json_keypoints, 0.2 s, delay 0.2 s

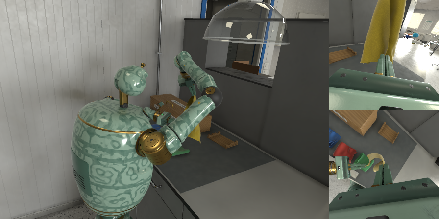R 503 -38 1298, 46 -5 -89, 54 -78 32, 2. L 473 29 1103, 43 -90 -8, -90 -43 0, 2. Base. Camera -451 -833 1644, 64 69 -34, 74 -67 5
{"right": {"points": [447.4, -32.4, 1404.1, 496.6, -29.8, 1294.2, 508.4, -46.7, 1301.2]}, "left": {"points": [421.1, 136.8, 1112.6, 462.8, 24.2, 1102.6, 482.4, 33.6, 1102.7]}, "base": [0.0, 0.0, 0.000]}

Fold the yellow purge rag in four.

{"right": {"points": [446.7, -34.3, 1404.3, 496.1, -30.0, 1294.5, 508.7, -47.9, 1301.9]}, "left": {"points": [424.7, 137.7, 1114.1, 464.7, 24.7, 1103.1, 483.0, 32.9, 1103.3]}}
